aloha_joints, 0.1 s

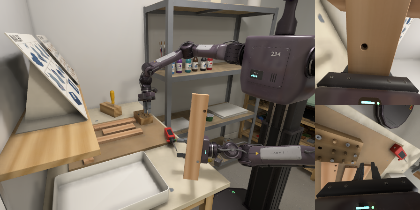R joints 100 72 -127 65 -56 38 -117, 479 -509 117, 15 41 -90, -47 83 30, 20. L joints 36 25 -99 88 54 -11 -54, 516 -66 119, 84 -54 0, -7 -11 99, 59. Torso joints 785. Base. Camera 893 485 574, -41 -84 -36, -90 44 -1
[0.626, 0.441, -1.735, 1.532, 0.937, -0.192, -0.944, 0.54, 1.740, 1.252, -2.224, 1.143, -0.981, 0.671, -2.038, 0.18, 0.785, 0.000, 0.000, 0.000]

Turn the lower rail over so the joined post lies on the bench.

[0.582, 0.422, -1.684, 1.555, 0.918, -0.191, -0.782, 0.45, 1.659, 1.142, -2.129, 0.933, -1.125, 0.569, -1.986, 0.18, 0.790, 0.000, 0.000, 0.000]
